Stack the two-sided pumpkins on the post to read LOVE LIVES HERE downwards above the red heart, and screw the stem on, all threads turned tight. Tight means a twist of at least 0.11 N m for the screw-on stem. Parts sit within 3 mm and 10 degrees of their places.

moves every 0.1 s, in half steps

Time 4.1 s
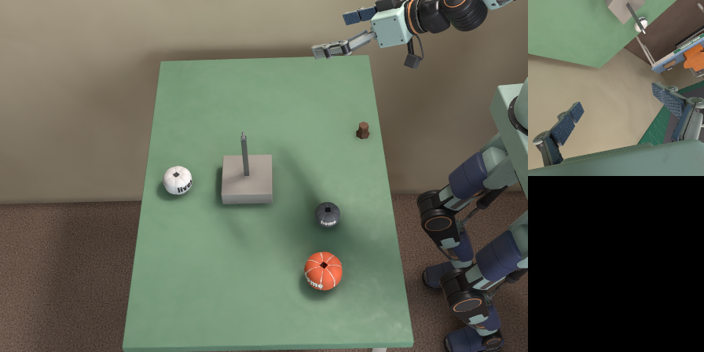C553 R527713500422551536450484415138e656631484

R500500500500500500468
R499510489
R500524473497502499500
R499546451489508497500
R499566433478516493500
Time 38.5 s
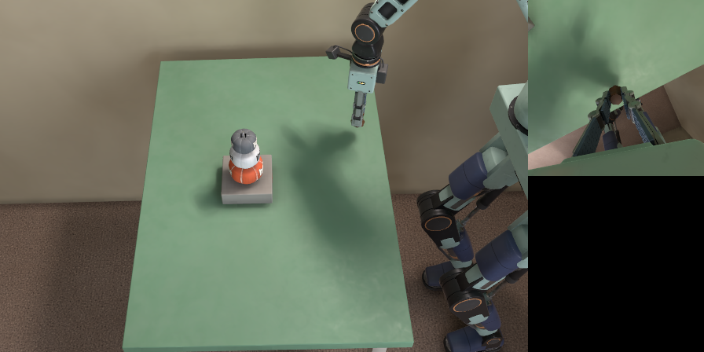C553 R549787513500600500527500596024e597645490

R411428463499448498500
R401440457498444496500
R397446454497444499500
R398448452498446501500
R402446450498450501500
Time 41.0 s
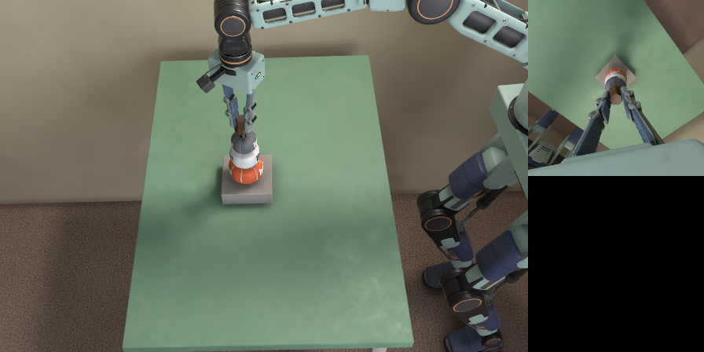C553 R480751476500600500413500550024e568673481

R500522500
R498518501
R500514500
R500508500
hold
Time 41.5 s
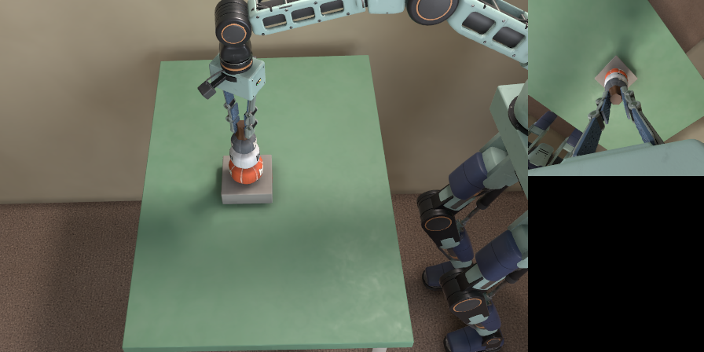C553 R480754476500600500413500550024e567674481

hold
R498502501500542500500
R498502501500584500500
R498504501502600499500
R500504500500600500500
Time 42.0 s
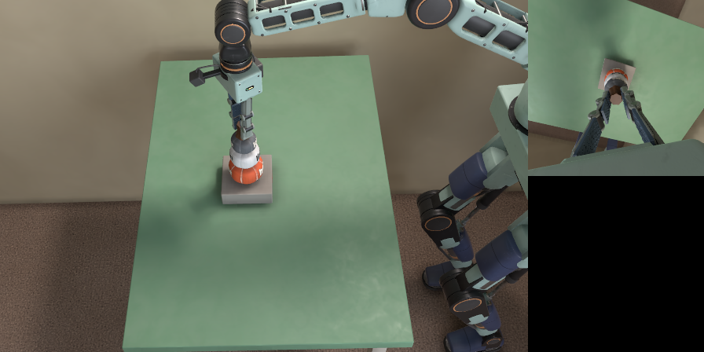C553 R480754476500600500456500590024e567674479

R500504500500602500500
R500504500500602500500
R500504500500602500500
R500504500500602500500
R500504500499600498500
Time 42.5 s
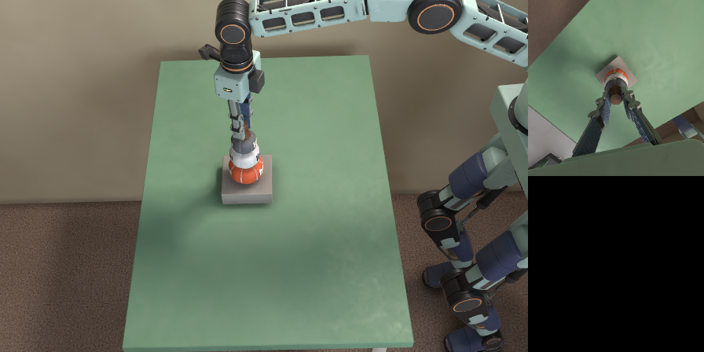C553 R480754476500600500548500588024e568674475

R500504500499602498500
R500504500500602500500
R500504500500600500500
R500504500500600500500
R500504500500600500500
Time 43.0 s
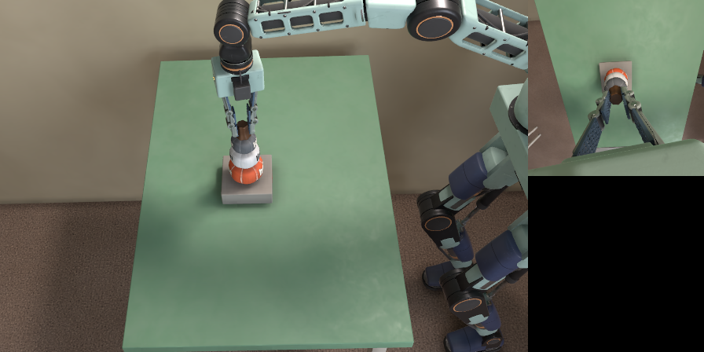C553 R480754476500600500599500512024e567675471

R500504500500600500500
R500504500500602500500
R499504498500602500500
R497506499500600500500
R497506499500600500500
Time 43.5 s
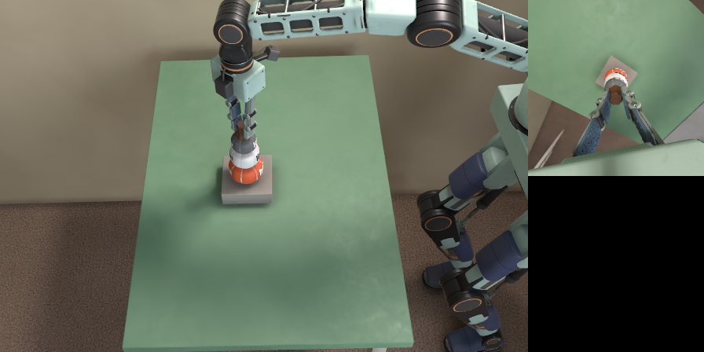C553 R480754476500600500567500426024e567676468

R498506501500602500500
R498506501500602500500
R498506501500594500500
R498506501500558500500
R498506501500520500500
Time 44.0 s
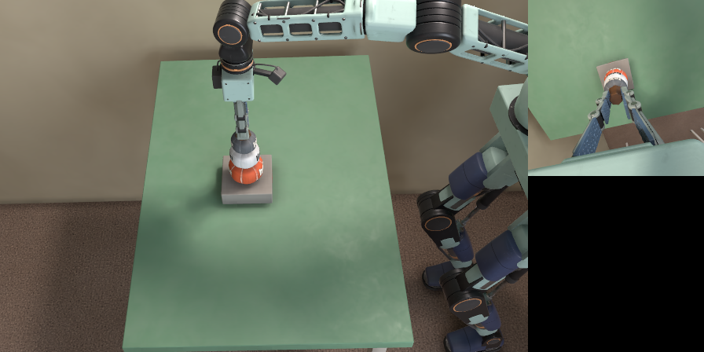C553 R480754476500600500499500400024e567677464

hold
hold
R498502501500500500500
hold
hold
hold
R500500500500500500500
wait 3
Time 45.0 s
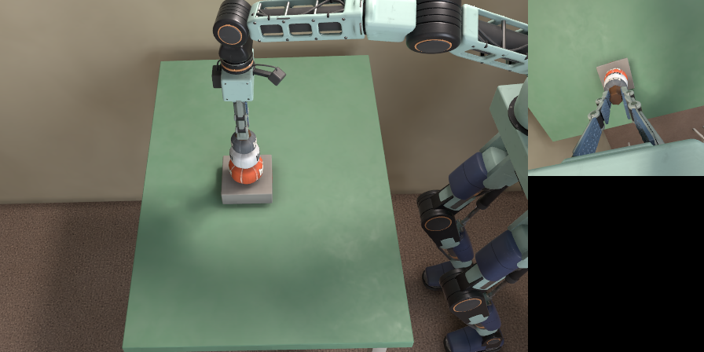C553 R480754476500600500498500400024e567677464

R498502501500498500512
R498502501500490500500
R498504501500476500500
R500504500500438500500
R500502500500402500500
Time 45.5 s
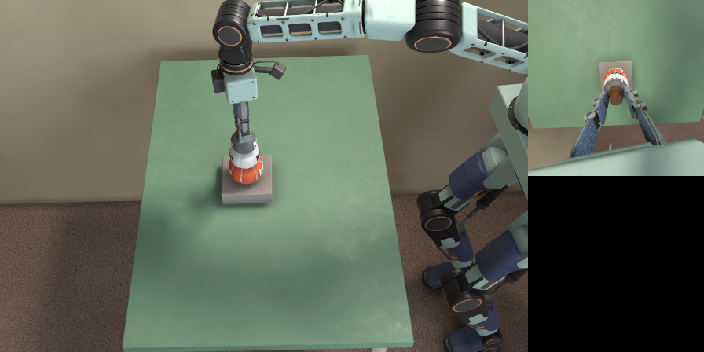C553 R480755476500600500531500405036e567677465

R500500500500386500500
R500498500500382500500
R500498500500382500500
R500500500500382500500
R500500500500380500500
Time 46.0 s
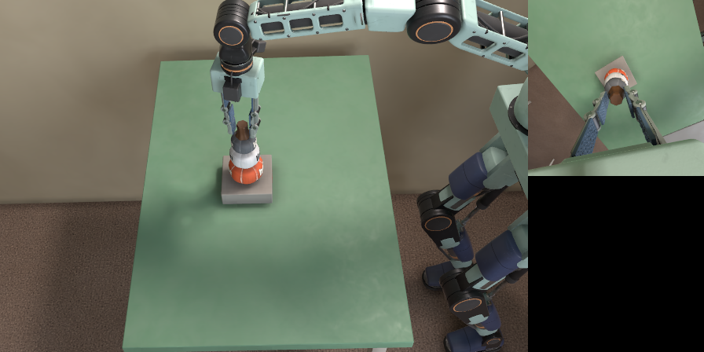C553 R480754476500600500597500474036e567675470

R500500500500382500500
R500500500500382500500
R500500500500384500500
R500500500500382500500
R498500501500380500500
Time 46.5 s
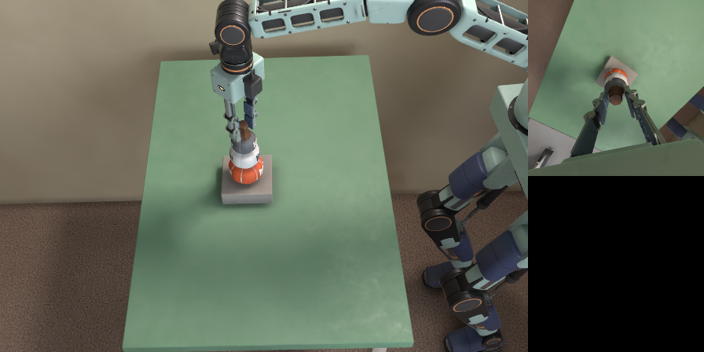C553 R480754476500600500557500582036e568674475

R500500500500382500500
R500500500500382500500
R500500500500382500500
R500500500502382499500
R500500500502382499500
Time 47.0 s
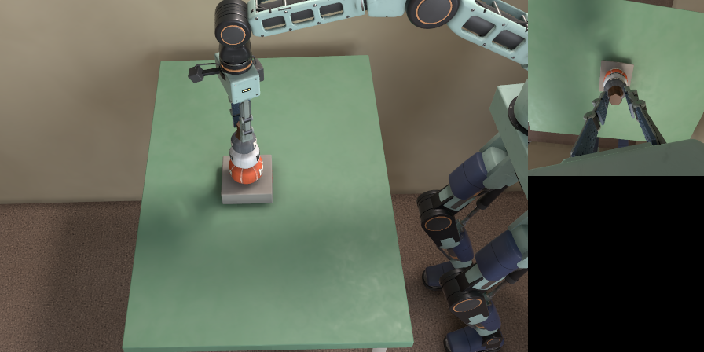C553 R480754476500600500452500588036e567674479

R500500500500382500500
R500500500500382500500
R500500500500382500500
R500500500500382500500
R500500500500382500500
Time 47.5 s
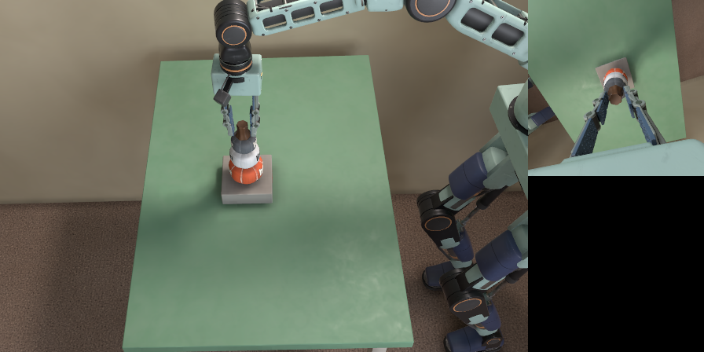C553 R480754476500600500400500495036e567675484

R500500500500382500500
R500500500500382500500
R500500500500382500500
R500500500500382500500
R500500500500382500500
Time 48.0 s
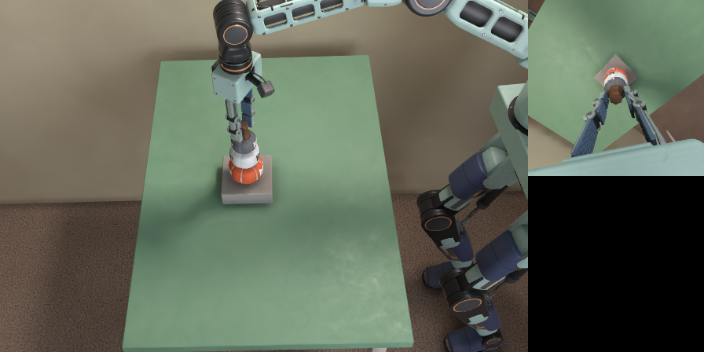C553 R480754476500600500460500408036e566676488

R500500500500390500500
R500500500500432500500
R500500500500476500500
hold
hold
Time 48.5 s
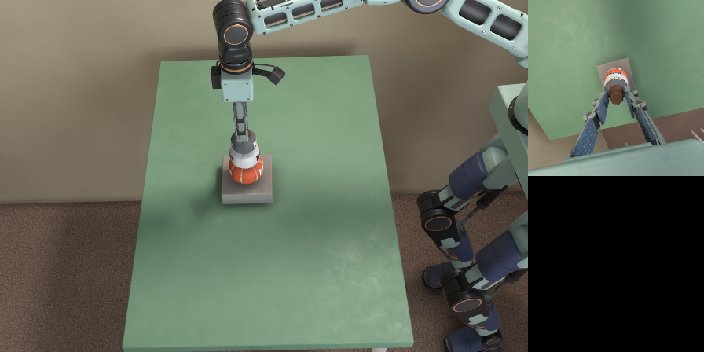C553 R480754476500600500501500400036e566677490

R500500500500508500476
R499500498500522500500
R499500498500556500500
R500500500500590500500
R500500500500606500500
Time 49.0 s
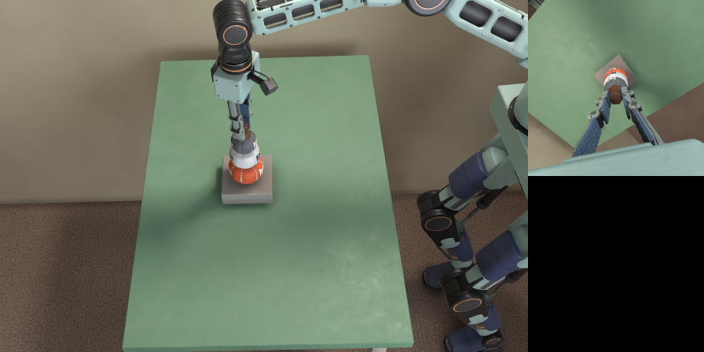C553 R480754476501600500452500412024e566676489

R500500500500610500500
R500500500500610500500
R500500500500610500500
R500500500500612500500
R500500500500610500500
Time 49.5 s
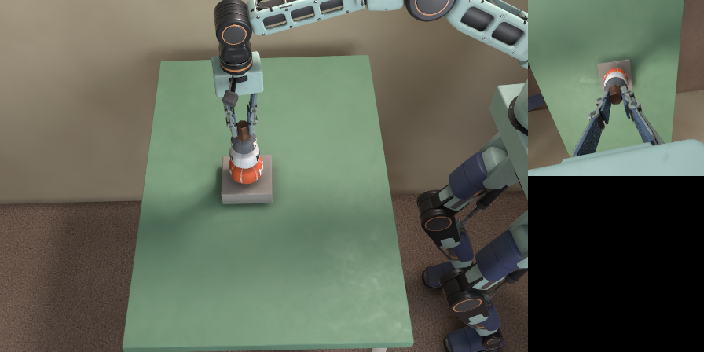C553 R480754476501600500400501497024e567675485

R499500498500610500500
R499500498500610500500
R497500499500610500500
R497500499500610500500
R497502499500610500500
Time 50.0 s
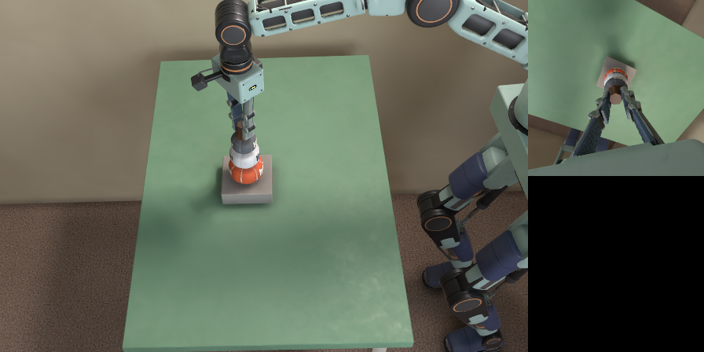C553 R480754476501600500447500584024e567674480

R497502499500610500500
R497502499500610500500
R498502501501610502500
R496502502501610502500
R496502502500610500500
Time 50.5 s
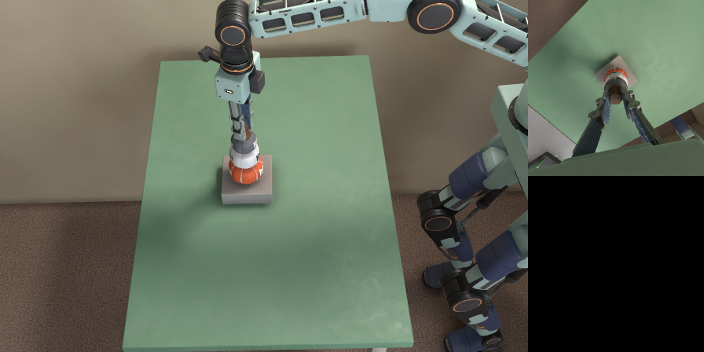C553 R480754476500600500536500593024e567674476

R496502502500610500500
R496502502500612500500
R497502504501610502500
R499502503501610502500
R499502503500610500500
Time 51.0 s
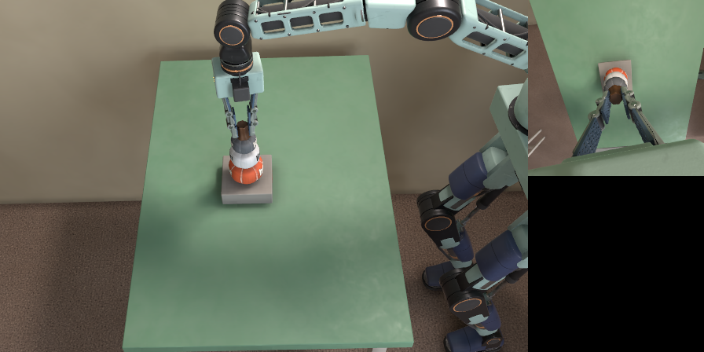C553 R480754476500600500600500506024e567674472

R499502503500610500500
R499502503502610499500
R499502503502610499500
R499502503502610499500
R502504504500610500500
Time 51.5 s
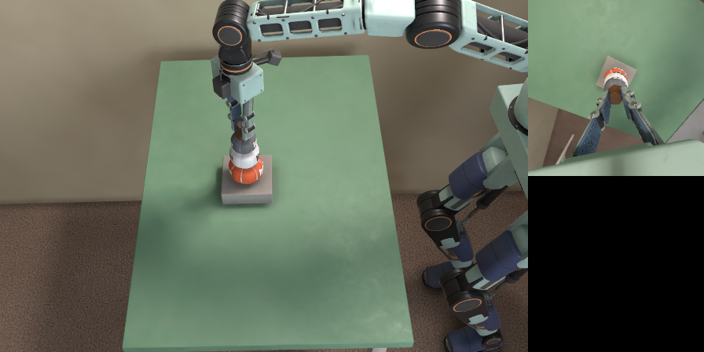C553 R480754476500600500564500423024e567676467

R502504504500610500500
R501504502499602498500
R501504502501564497500
R501504502501524497500
hold
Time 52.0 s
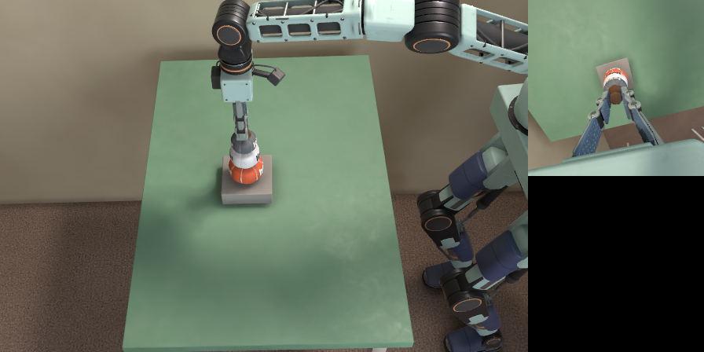C553 R480754476500600500499500400024e567677465

hold
R501502502500490500512
R501502502500476500500
R501502502500440500500
R500500500500402500500
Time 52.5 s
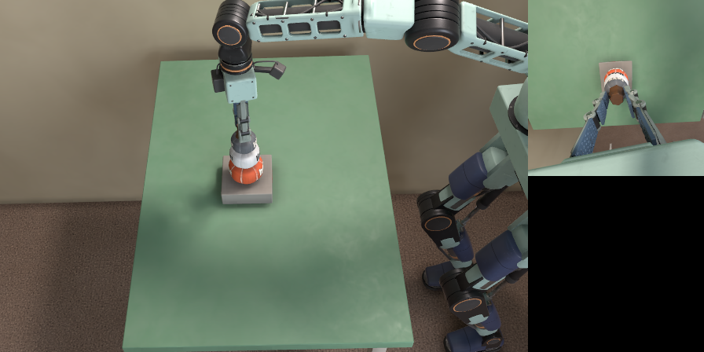C553 R480755477500600500530500405036e567677466

R499500498500384500500
R499498498501382502500
R500500500501382502500
R502500499500380500500
R500500500500380500500
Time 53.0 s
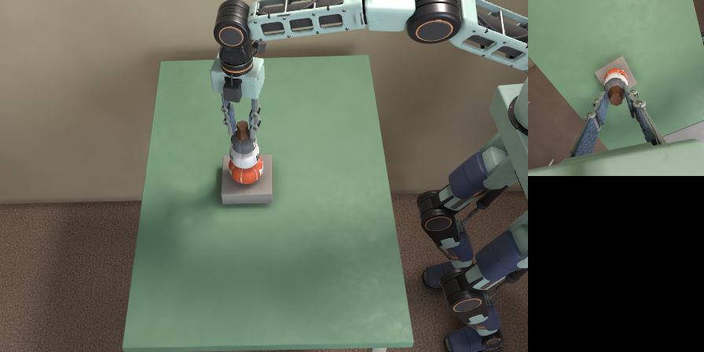C553 R480755476500600500599500486036e567675470

R500498500500382500500
R500498500500382500500
R500500500500382500500
R498500501500382500500
R500500500500382500500
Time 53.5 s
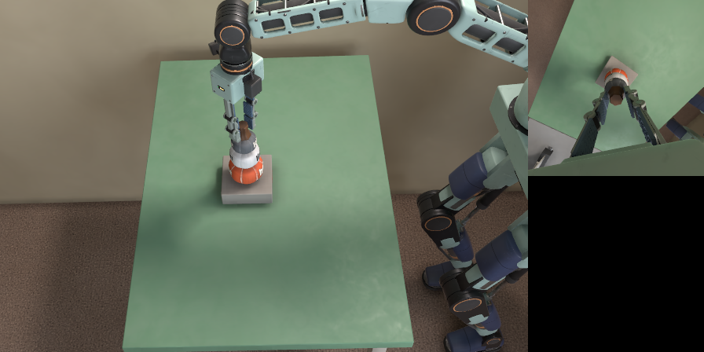C553 R480755476500600500557500582036e567674475

R500500500500382500500
R500500500500382500500
R500500500500382500500
R500502500500382500500
R500500500500382500500
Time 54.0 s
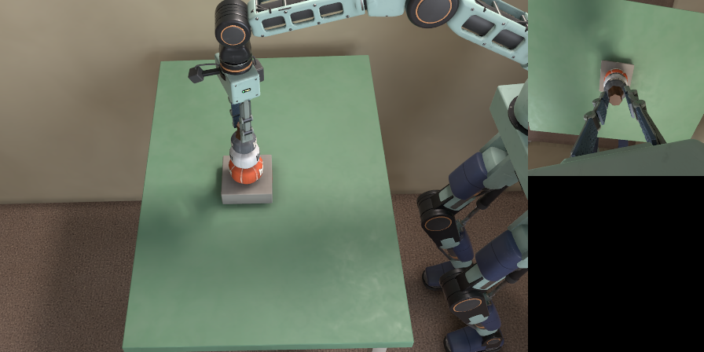C553 R480755476500600500451500587036e567674480

R500500500500382500500
R500500500501384502500
R500500500501382502500
R502498499500380500500
R500500500502382499500
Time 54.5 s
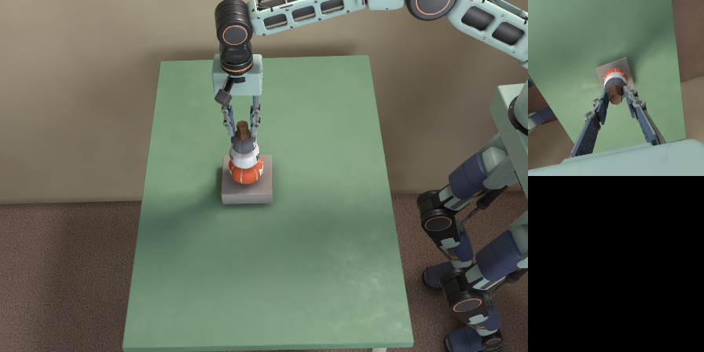C553 R480755476500600500400500494036e567674485

R498500501500384500500
R500500500500384500500
R500500500500382500500
R502500499500382500500
R500500500500382500500
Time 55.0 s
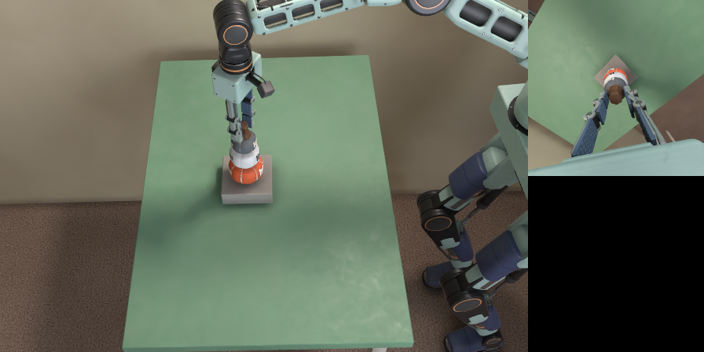C553 R480755476500600500460500408036e566676489

R500500500501390502500
R500500500501432502500
R500500500500476500500
hold
hold
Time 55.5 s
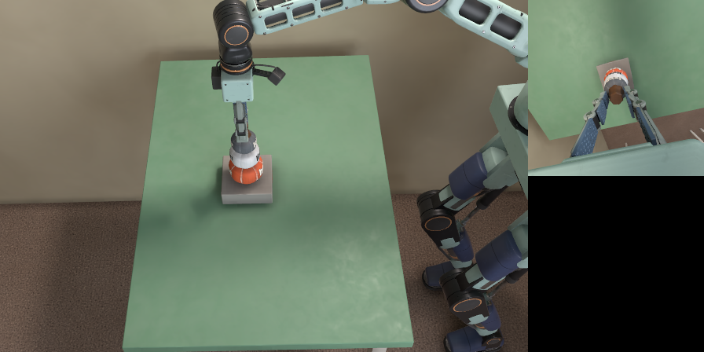C553 R480755476500600500501500400036e566676491

R500500500500508500476
R500500500500522500500
R500500500500556500500
R500500500500592500500
R500500500500608500500
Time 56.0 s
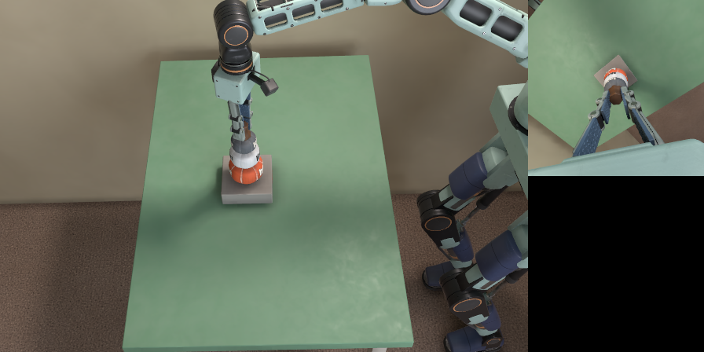C553 R480755476500600500452500412024e566676489

R500500500500610500500
R500500500500610500500
R500500500500610500500
R500500500500610500500
R498500501500610500500
